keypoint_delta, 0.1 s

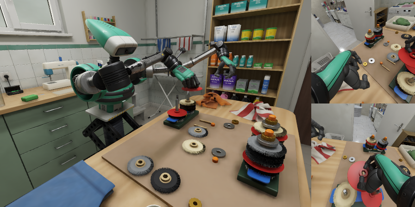R 185 210 775, 36 91 22, 53 -1 -84, 15, tips 17 26 107, 17 66 108, 6 45 63, -10 42 56, -22 42 51. L 369 183 860, -37 91 -20, -46 1 89, 24, tips 16 -20 107, 16 -74 108, 6 -43 74, -10 -40 66, -21 -39 60. Base. Camera 413, -1 35 94, 100 3 0

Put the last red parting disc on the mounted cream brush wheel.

R500501506507500489491500513t500508497i501492497r500500500l500500500 L500500500498500504502500496t501500500i500500500m500500500r500500500l500500500 B500500500
